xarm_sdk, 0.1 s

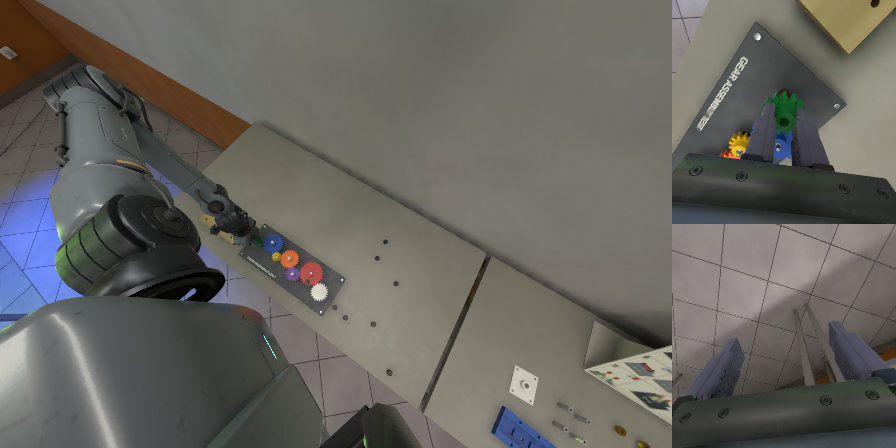R 20 -440 95, 0 0 -100, 0 100 0, 94. L 86 445 88, 1 0 -100, 65 76 0, 21. Base. Head 54 69. Camera 193 45 929, 21 29 -93, 81 -59 0
right.set_servo_cartesian([20.0, -440.4, 95.3, -180.0, 0.0, 180.0])
right.set_gripper_position(850)
left.set_servo_cartesian([86.2, 445.4, 87.9, 179.8, 0.3, 139.1])
left.set_gripper_position(193)
base.move(0.0, 0.0, 0.0)
head.move(54.1, 68.8)

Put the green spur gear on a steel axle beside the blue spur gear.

right.set_servo_cartesian([20.2, -440.3, 95.1, -180.0, 0.0, 180.0])
left.set_servo_cartesian([86.2, 445.4, 86.9, 179.8, 0.3, 138.1])
left.set_gripper_position(0)
base.move(0.1, 0.1, 0.0)
head.move(53.9, 68.8)
